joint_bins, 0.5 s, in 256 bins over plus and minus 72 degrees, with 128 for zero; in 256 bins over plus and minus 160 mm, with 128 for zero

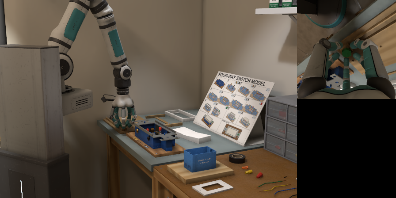R joints 23 20 141 0 19 13, 361 -125 29, 0 0 -100, 81 -59 0, 41, tips 0 -29 146, 28 -9 146, 17 23 146, -17 23 146, -27 -9 146. Torso joints 777. Base. Camera -1103 -1153 521, 84 51 -20, 52 -86 -1

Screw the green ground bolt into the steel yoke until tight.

128 128 128 128 128 128 45 128 134 128 123 129 128 124 123 128 132 123 128 133 130 128 128 128 128 128
